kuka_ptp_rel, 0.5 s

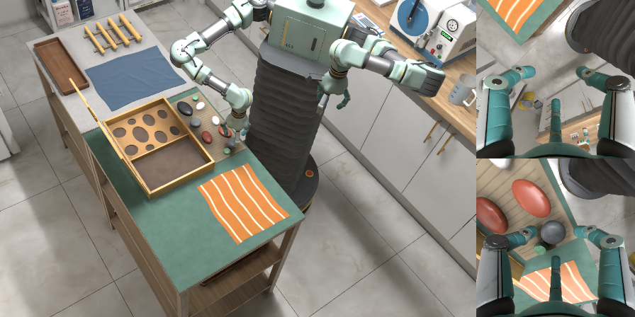R joints 76 32 -110 119 -141 86 158, 372 -124 58, 0 0 -100, 0 100 0, 66, tips 0 -41 147, 35 21 147, -35 21 147. L joints 118 46 -88 125 -102 119 -90, 358 194 422, 0 0 -100, -64 -77 0, 73, tips 0 45 146, 39 -22 146, -39 -22 146. Torso joints 497. Base. Camera 1543 291 1604, -56 -19 -81, -42 90 9

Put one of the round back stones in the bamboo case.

R: PTP_REL {A1 -2.22, A2 -0.46, A3 -1.28, A4 -3.44, A5 -0.05, A6 -3.26, A7 -0.55}
R: GRIP(66.3)
L: PTP_REL {A1 -0.08, A2 0.01, A3 -0.01, A4 0.07, A5 -0.04, A6 -0.07, A7 0.08}
L: GRIP(73.7)
